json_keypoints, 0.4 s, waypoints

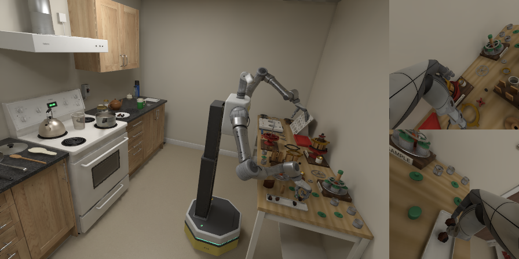R 568 -343 908, -1 1 -100, 99 -15 -1, 10, tips 15 32 135, 17 68 136, 7 47 74, -11 45 65. L 590 390 1244, 0 0 -100, -96 29 0, 104, tips 9 10 133, 25 -112 135, 7 -113 135, -11 -113 131. Base. Camera 128 -1620 1772, -23 90 -37, 96 28 9
{"right": {"points": [569.0, -344.1, 1027.6, 553.4, -340.9, 907.7, 583.1, -345.3, 907.5], "thumb": [15.4, 31.6, 134.5], "index": [16.9, 68.4, 136.0], "middle": [6.8, 47.2, 74.1], "ring": [-10.8, 44.6, 65.4]}, "left": {"points": [590.3, 390.3, 1363.7, 530.8, 408.4, 1243.9, 649.1, 372.3, 1243.5], "thumb": [8.8, 10.0, 133.1], "index": [24.9, -112.4, 134.9], "middle": [6.5, -112.6, 135.3], "ring": [-11.4, -113.3, 131.3]}, "base": [0.0, 0.0, 0.000]}

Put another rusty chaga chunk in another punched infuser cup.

{"right": {"points": [633.0, -329.2, 1018.9, 624.5, -323.1, 899.0, 640.9, -334.6, 898.9], "thumb": [16.3, 38.1, 132.8], "index": [17.6, 62.2, 134.4], "middle": [6.7, 47.2, 73.9], "ring": [-10.8, 44.2, 65.6]}, "left": {"points": [589.9, 390.8, 1363.8, 530.4, 408.8, 1244.0, 648.7, 372.7, 1243.6], "thumb": [8.8, 9.9, 133.1]}, "base": [0.0, 0.1, 0.000]}
